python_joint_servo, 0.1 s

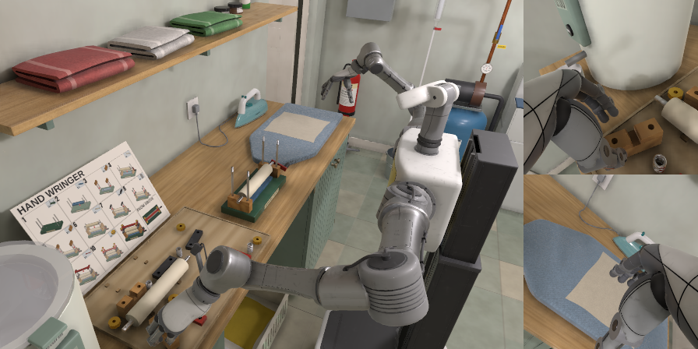R joints -15 83 55 127 91 -94 29, 412 -533 1106, 0 0 -100, 100 0 0, 104, tips 9 -10 133, 25 112 135, 7 113 135, -11 113 131. L joints 98 110 -122 115 47 -50 122, 553 646 945, 35 -14 -93, -36 -93 0, 45, tips 14 -20 134, 26 -81 136, 7 -81 135, -11 -43 71. Torso joints 624. Base. Camera 164 1111 1747, 28 -79 -54, -93 -35 3
right.servo_j([-0.260, 1.447, 0.958, 2.222, 1.592, -1.639, 0.500])
right.gripper.move(0.104)
right.move_thumb(0.009, -0.010, 0.133)
right.move_index(0.025, 0.112, 0.135)
right.move_middle(0.007, 0.113, 0.135)
right.move_ring(-0.011, 0.113, 0.131)
left.servo_j([1.712, 1.921, -2.126, 2.015, 0.827, -0.874, 2.134])
left.gripper.move(0.045)
left.move_thumb(0.014, -0.020, 0.134)
left.move_index(0.026, -0.081, 0.136)
left.move_middle(0.007, -0.081, 0.135)
left.move_ring(-0.011, -0.043, 0.071)
torso.move(0.624)
base.move(0.000, 0.000, 0.000)

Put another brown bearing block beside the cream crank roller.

left.servo_j([1.655, 1.893, -2.152, 2.003, 0.748, -0.822, 2.223])
left.gripper.move(0.037)
left.move_thumb(0.015, -0.030, 0.132)
left.move_index(0.025, -0.076, 0.135)
left.move_middle(0.006, -0.077, 0.134)
left.move_ring(-0.011, -0.044, 0.070)
